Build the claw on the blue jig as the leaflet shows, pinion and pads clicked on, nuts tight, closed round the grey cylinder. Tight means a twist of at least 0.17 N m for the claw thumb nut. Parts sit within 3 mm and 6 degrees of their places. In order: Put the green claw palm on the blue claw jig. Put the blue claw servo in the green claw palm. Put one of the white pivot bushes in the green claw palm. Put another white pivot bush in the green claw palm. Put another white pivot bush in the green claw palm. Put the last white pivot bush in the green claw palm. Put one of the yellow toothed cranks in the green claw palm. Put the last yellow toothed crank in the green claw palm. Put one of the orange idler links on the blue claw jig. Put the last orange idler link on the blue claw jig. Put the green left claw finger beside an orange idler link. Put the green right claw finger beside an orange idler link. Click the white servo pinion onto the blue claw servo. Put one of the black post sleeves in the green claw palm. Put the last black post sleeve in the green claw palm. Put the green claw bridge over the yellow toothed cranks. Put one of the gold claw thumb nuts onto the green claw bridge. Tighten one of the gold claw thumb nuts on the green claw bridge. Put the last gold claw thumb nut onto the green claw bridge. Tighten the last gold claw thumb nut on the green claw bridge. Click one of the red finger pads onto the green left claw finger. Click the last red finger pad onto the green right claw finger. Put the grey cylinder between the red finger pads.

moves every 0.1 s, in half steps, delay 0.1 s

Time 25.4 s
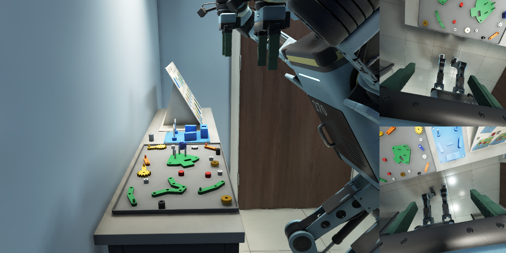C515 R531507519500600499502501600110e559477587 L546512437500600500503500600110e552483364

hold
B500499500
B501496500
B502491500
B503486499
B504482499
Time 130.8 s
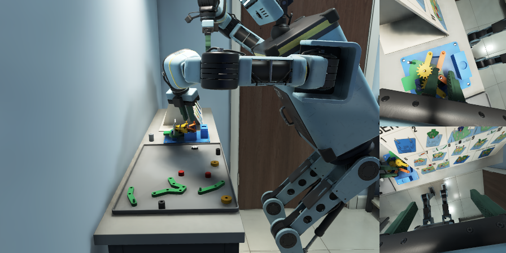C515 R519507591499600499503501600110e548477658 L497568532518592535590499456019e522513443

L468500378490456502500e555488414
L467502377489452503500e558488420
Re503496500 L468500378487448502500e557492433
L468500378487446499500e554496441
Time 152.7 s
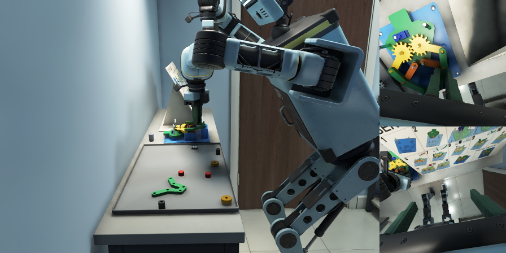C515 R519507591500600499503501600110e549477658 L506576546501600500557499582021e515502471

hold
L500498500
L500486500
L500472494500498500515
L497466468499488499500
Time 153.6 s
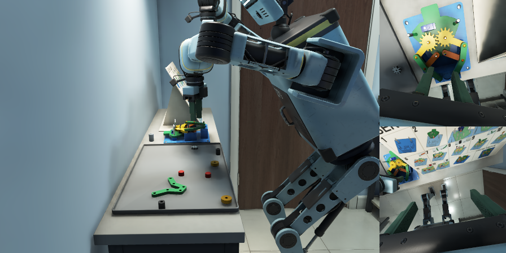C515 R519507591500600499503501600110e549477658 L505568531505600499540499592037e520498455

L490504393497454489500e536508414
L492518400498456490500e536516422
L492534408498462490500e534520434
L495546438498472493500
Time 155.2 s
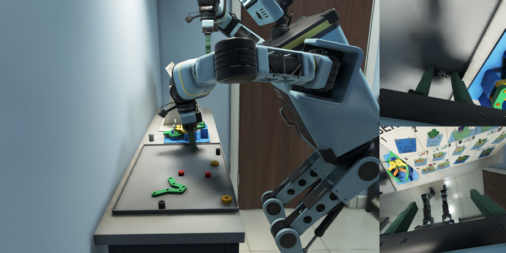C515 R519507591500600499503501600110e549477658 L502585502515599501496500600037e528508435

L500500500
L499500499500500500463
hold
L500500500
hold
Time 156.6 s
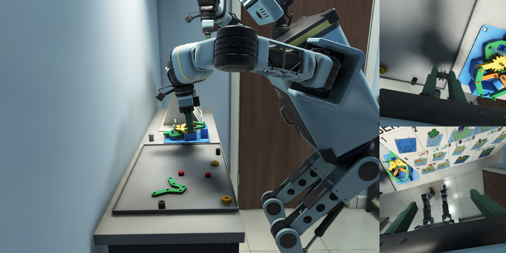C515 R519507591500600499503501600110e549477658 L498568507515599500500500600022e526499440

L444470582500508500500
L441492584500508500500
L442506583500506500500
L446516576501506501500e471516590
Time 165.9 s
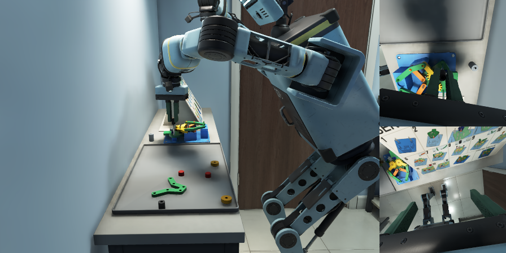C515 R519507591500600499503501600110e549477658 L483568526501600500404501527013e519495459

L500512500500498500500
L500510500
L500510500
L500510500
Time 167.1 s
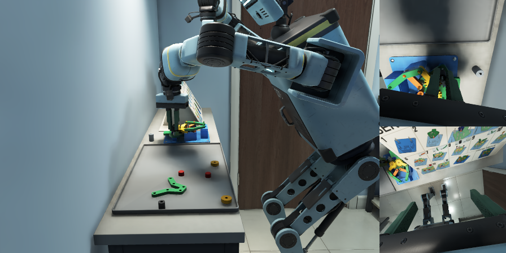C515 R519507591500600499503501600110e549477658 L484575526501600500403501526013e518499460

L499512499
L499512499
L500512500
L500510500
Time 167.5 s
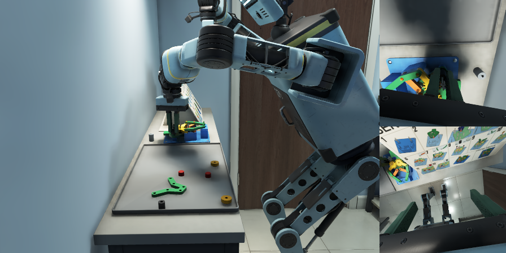C515 R519507591500600499503501600110e549477658 L484578526501600500403501526013e518500460

L500506500
hold
hold
L500502500500500500510
hold
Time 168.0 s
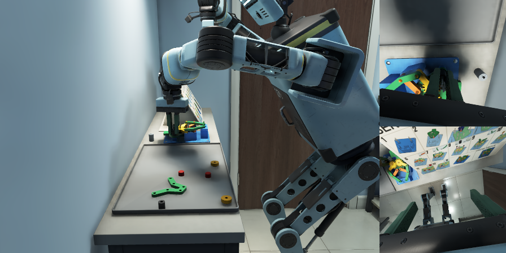C515 R519507591500600499503501600110e549477658 L484579526501600500403501526017e518500460

hold
hold
L500490500
L500476500e504482501
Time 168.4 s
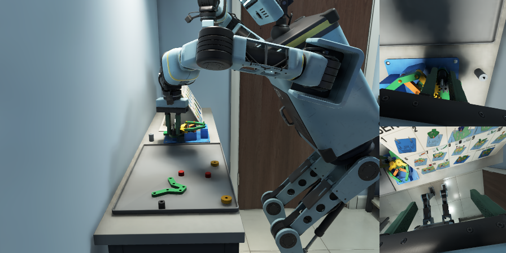C515 R519507591500600499503501600110e549477658 L484578525501600500403501526023e518500460

L500458500e507472501
L500440500
L500438473499500501500
L500456426497500500500
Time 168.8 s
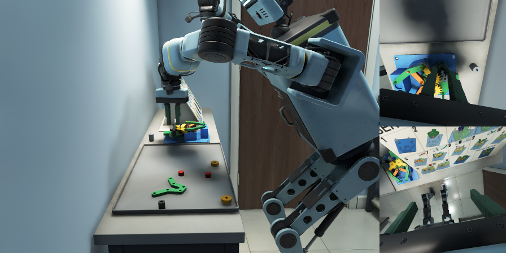C515 R519507591500600499503501600110e549477658 L483567523500600500403500526023e520494457

L501476390497502500505e536488419
L501490375494502500500e545492413
L501498375493500502500e546502417
L501502375493500502500e549510420
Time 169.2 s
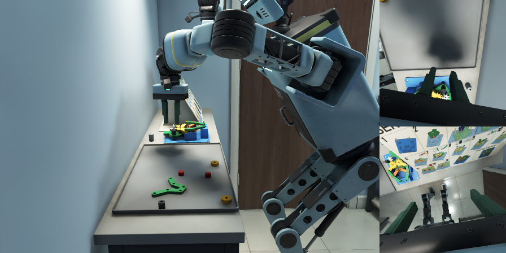C515 R519507591500600499503501600110e549477658 L484564498499600497404500527028e529493439

L502500374494500500500e554510424
L501500375494500500500e552516431
L499498374493500502500
L501500375492502500500e554532438
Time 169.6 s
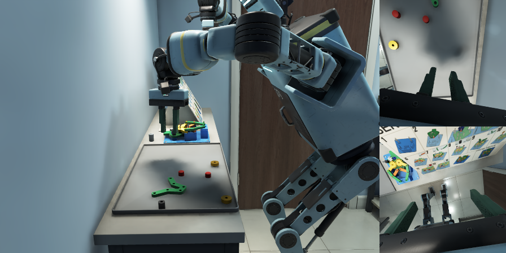C515 R519507591499600499503501600110e549477658 L484563470498600493404500527028e541496423

L502502374492502500500e553532445
L502502374492500503500e553522454
L501498375492500503500
L501498375493500502500e547532464
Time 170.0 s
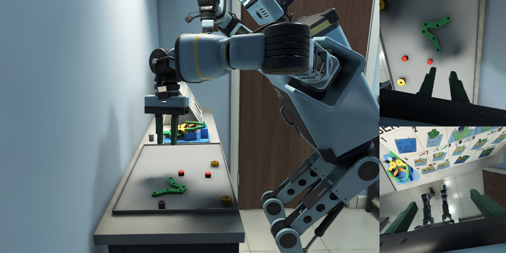C515 R519507591500600499503501600110e549477658 L484564443497599487404501528028e553502412

L499500374493500502500
L501502373493500502500
L499512380493500502500
L501534390493500502500
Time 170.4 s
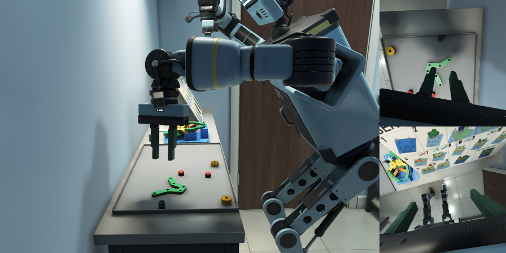C515 R519507591500600499503501600110e549477658 L484564415496598483404501528028e562508407

L501554414
L499564450496500502500
L498552482
L500524497
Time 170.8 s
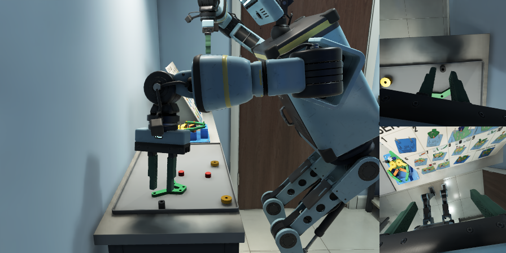C515 R518507591500600499503501600110e549477658 L484576403495598480404501528028e563513406

hold
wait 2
L499500501
hold
L497500503
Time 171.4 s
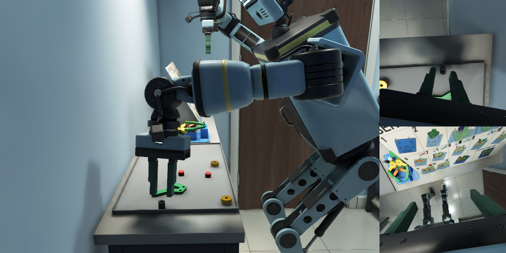C515 R519507591500600499503501600110e549477658 L484577403495598480404501528028e563513406

Le497492503
hold
hold
hold
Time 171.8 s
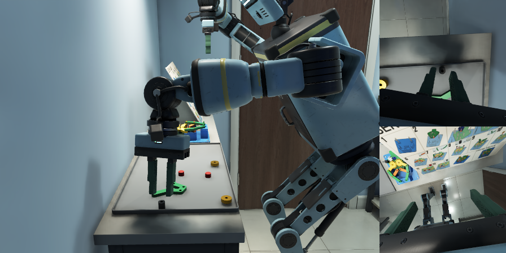C515 R519507591500600499503501600110e549477658 L484577403495598480404501528028e563512406

L500514500
L501528499500502500500
L501532499
L500526500
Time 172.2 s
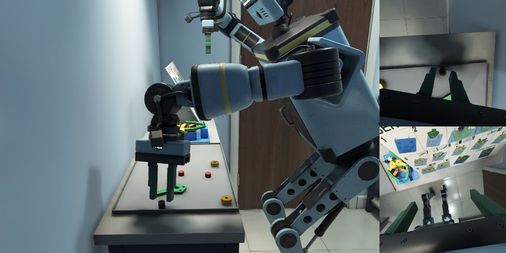C515 R519507591500600499503501600110e549477658 L484582403495598480404501529028e563513406

L500514500
L500504500500500500471
hold
hold
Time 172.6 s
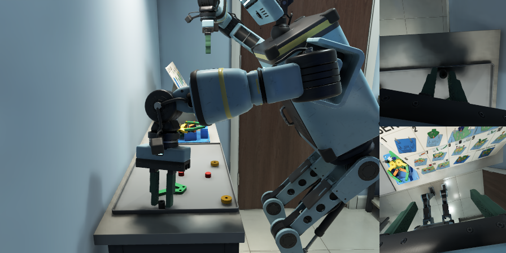C515 R519507591500600499503501600110e549477658 L484583403495598480404501529013e562514406

hold
L500496500
L500474500500504500500
L499450504500510500500
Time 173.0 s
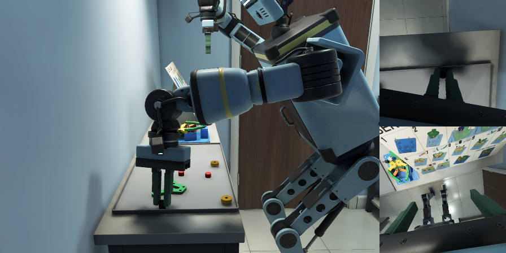C515 R518507591500600499503501600110e549477658 L484581403495598480405501530013e563513406

L499424516501520499500
L497408533501530499500
L498416561500538500500e500474503
L498440588500542500500e495472506
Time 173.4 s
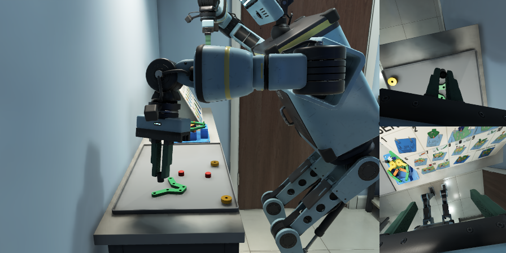C515 R519507591500600499504501600110e549477658 L484564411491598482413501549013e565509405

L497466603500546500500
L497488612501548499500
L499500616501550499500
L498502618500552500500
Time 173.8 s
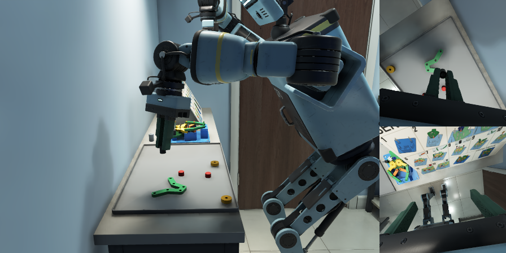C515 R519507591500600499503501600110e549477658 L483559435485598487436501577013e561506408

L498502618500554500500e463482523
L499500619501556499500e459480527
L501498617503556500500e456484530
L501500617501556501500e456482533
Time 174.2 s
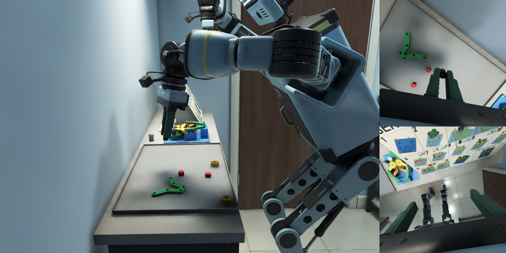C515 R519507591500600499503501600110e549477658 L483559460482598494473501596013e552503413

L498500618501558501500e449484540
L501502617500558500500e447486546
L501500617501556499500e446484553
L501500617501556499500e447488555
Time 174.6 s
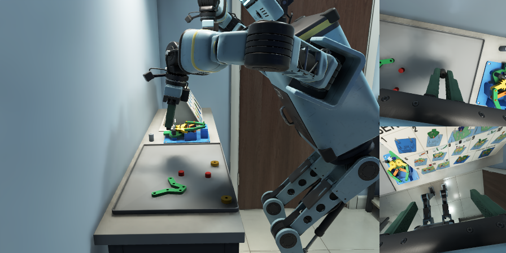C515 R519507591500600499504501600110e548477658 L483559486481598503517500599013e540499423

L501500617501554501500e446492562
L501500617501554501500e447494566
L502500616500552500500e449498570
L502500616500548500500e451500577
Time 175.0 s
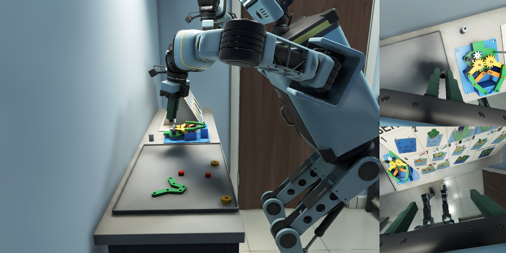C515 R519507591500600499503501600110e549477658 L483559512484598511555500584013e528497438

L502500616503546500500e455500581
L502500616501544501500e460502585
L502506613501540501500e464508586
L503514603500534500500e468514588
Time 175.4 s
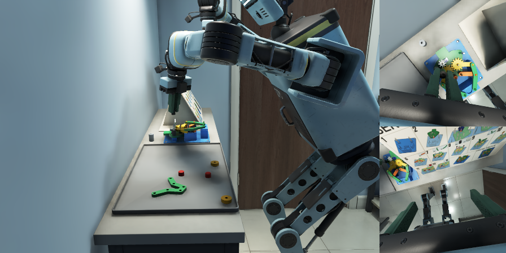C515 R519507591500600499503501600110e549477658 L484560537489598516579499561013e519498457

L500522576500524500500e480514563
L500530544501516501500
L501520517
L500506503
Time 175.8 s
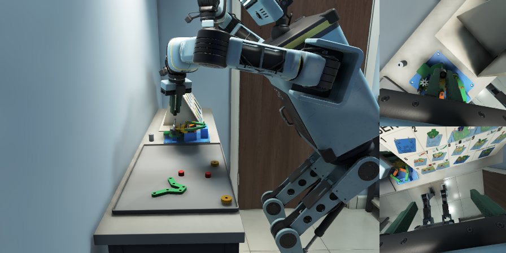C515 R518507591500600499503501600110e549477658 L484565549491598518587499550013e516501467

L500500500500500500500
hold
hold
L500504497
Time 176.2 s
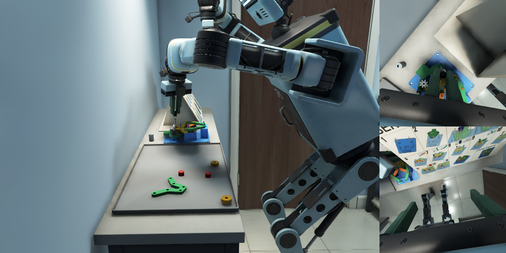C515 R519507591500600499503501600110e549477658 L484565549491598518587499550013e516501467

L500508497
L500510497
L500510497
L500512500
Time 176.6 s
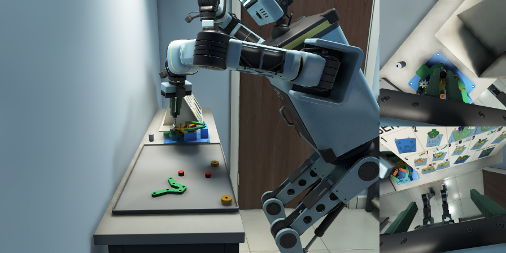C515 R519507591500600499503501600110e549477658 L484567548491598518587499550013e516502466

L500512500
L500512500
L500512500
L500512500
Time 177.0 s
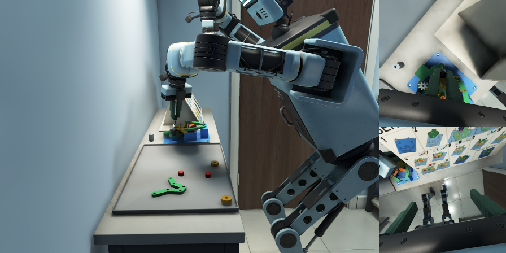C515 R519507591500600499503501600110e549477658 L484570548491598518587499550013e515504467

L500510500
L500510500
L500510500
L500512500
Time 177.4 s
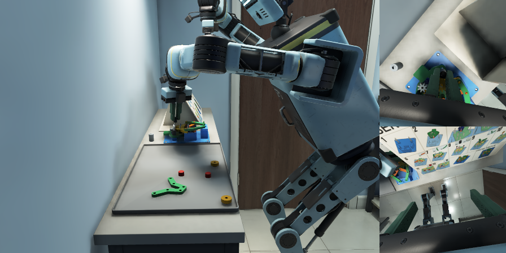C515 R519507591500600499503501600110e549477658 L484572548491598518587499550013e515505467

L500512500
L500512500
L500510500
L500510500
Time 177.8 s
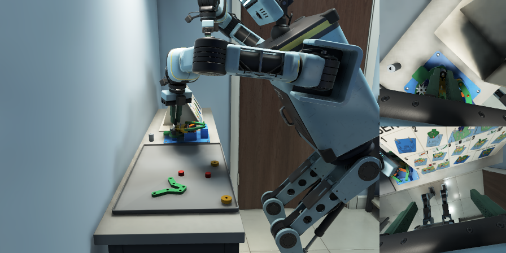C515 R519507591500600499503501600110e549477658 L484574548491598518587499550013e515506467

L500510500
L500512500
L500512500
L500512500
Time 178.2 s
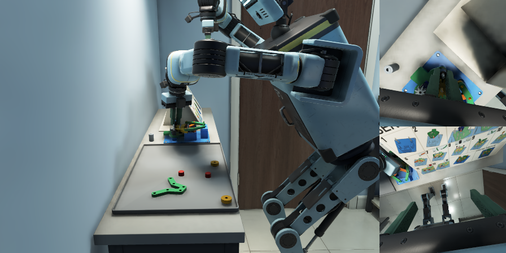C515 R519507591500600499503501600110e549477658 L484577548491598518587499550013e514508467

L500510500
L500506500
hold
hold
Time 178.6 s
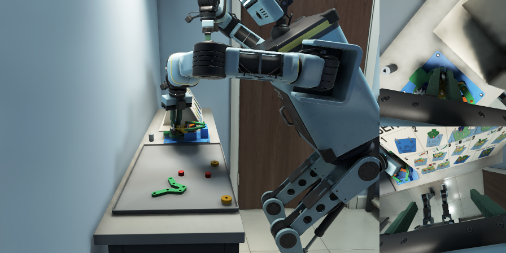C515 R519507591500600499503501600110e549477658 L484578548491598518587499550013e514509467

hold
hold
L501500499
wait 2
L501500499499500499511
hold
L500500500
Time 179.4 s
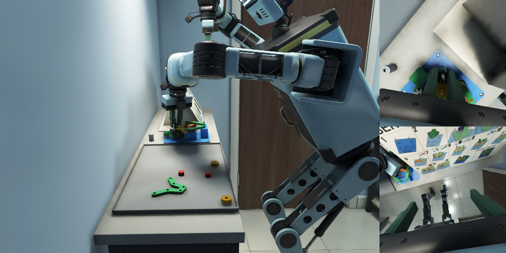C515 R519507591500600499503501600110e549477658 L484578548491598518587499550024e514509467

hold
L500492500
L500480500e501480499
L500462500
L500446500
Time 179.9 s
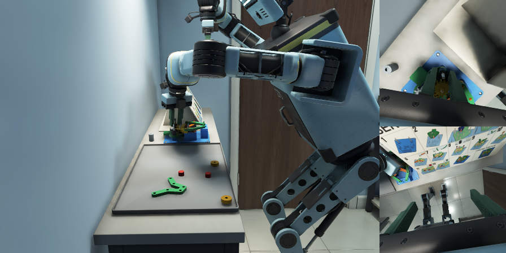C515 R519507591500600499503501600110e549477658 L484575548491598518587499550024e515505467

L499446475500494500500
L499458431499484499500
L499476395497474497505e529480415
L497490383497468497500e533488414
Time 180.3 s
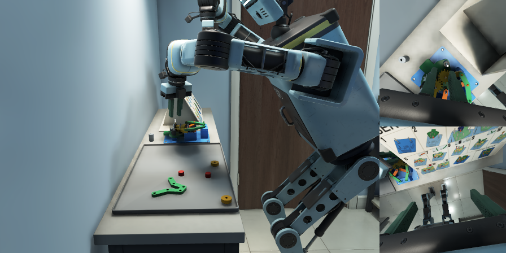C515 R519507591500600499504501600110e549477658 L484565538490598516582499557024e519500456

L497498380496464496500e538494415
L497500383496462496500e541498421
L498500381496460496500e544498426
L499502380496458496500e548502427
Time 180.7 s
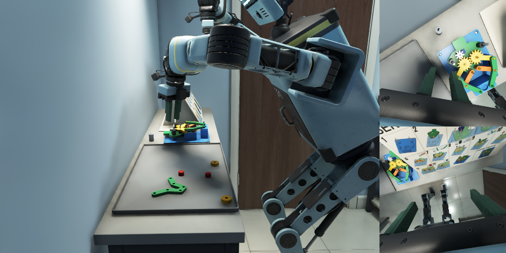C515 R519507591500600499503501600110e549477658 L483564512489599510564499577029e528500437

L498500381497456494500e550506431
L498502381495456493500e549506441
L498500381495456493500e550506446
L499500380498454493500e550512448
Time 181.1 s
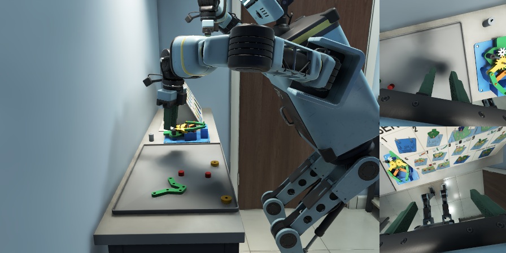C515 R519507591500600499504501600110e548477658 L483565486491599504535500594029e539501424

L498498381500454494500e548514454
L498502381498454493500e545514460
L499502383498456493500e542514466
L499500383500458494500e541510470
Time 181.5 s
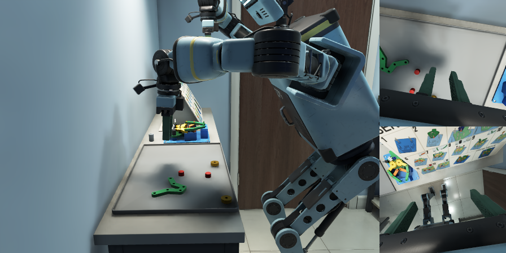C515 R519507591499600499503501600110e549477658 L483564460495600501501499600029e550504414

L499502383500460494500
L498502384500462494500
L500520391498464496500
L499542401500468497500
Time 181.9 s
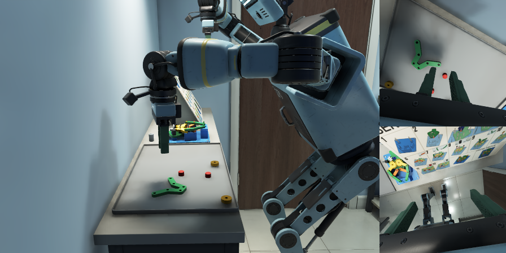C515 R519507591500600499503501600110e549477658 L482565434499600500471500596029e557508409

L500558426500474497500
L500564462500482497500e497512500
L499550486499488499500
L499522499
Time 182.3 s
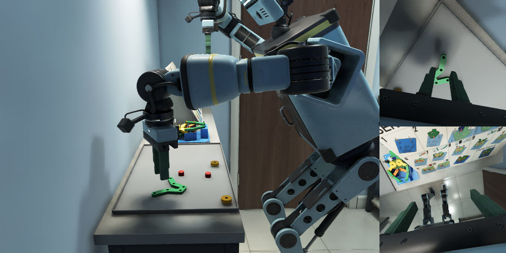C515 R519507591499600499503501600110e549477658 L483578421502600500454501589029e557511409

hold
hold
hold
L499514501
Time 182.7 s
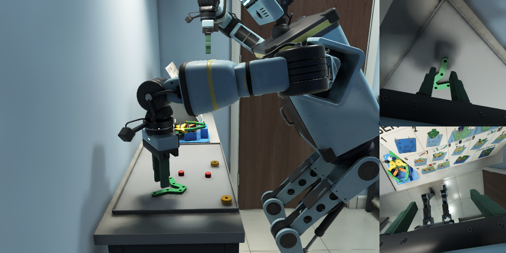C515 R519507591500600499503501600110e549477658 L483579421501600500453501588029e557511409

L499528501501500501500
L500532500
L500526500
L500516500
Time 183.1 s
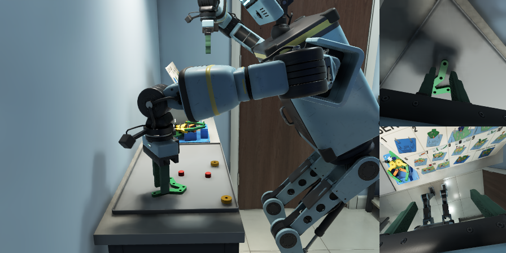C515 R519507591500600499503501600110e549477658 L483584421501600500453500588029e557513409

L500506500500500500471
hold
hold
hold
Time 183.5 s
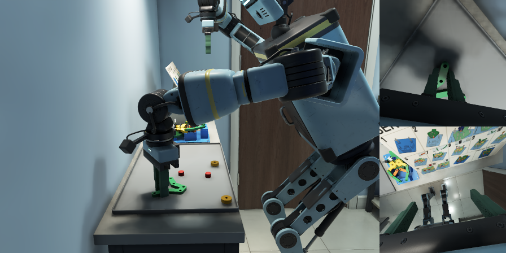C515 R519507591500600499503501600110e549477658 L483586421501600500453500588014e557513409

hold
hold
L500494500
L500474500
L499448504500498500500
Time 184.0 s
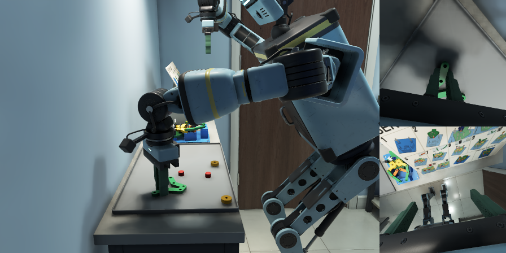C515 R518507591500600499503501600110e549477658 L483583421501600500453500588014e557513409

L501422517500494500500
L503406535501492499500e502466504
L504418564500492497500
L504440590499492499500
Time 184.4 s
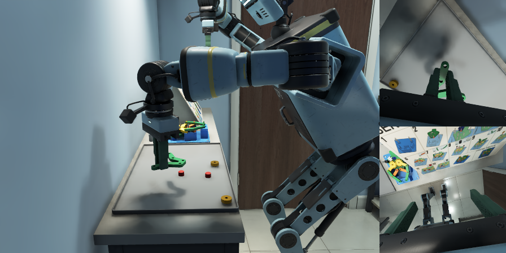C515 R519507591500600499504501600110e549477658 L483566429501600500449500586014e557507409

L504470607500490500500
L503490615501488499500
L505500616501488499500e457480531
L505500619501488501500e456478536
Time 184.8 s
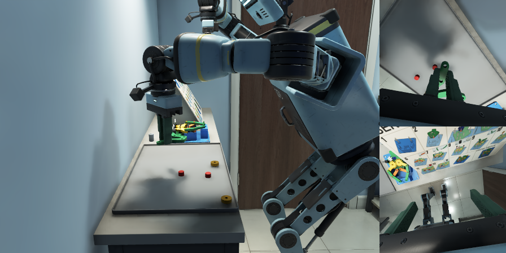C515 R519507591500600499503501600110e549477658 L484562453501600500442501581014e550503415

L505500619501488501500e455478540
L505500619500488500500
L506500617501488499500
L506502617503488500500
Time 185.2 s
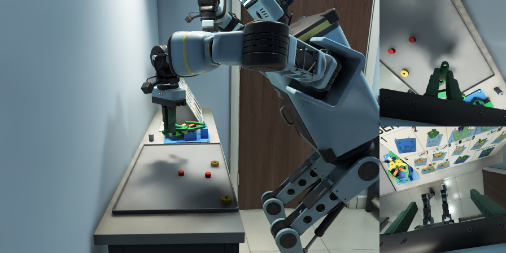C515 R519507591500600499503501600110e549477658 L485562480501600500434501575014e539499425

L505500616501490501500e449478567
L503498617500490500500
L505498619500490500500
L505502619501490501500
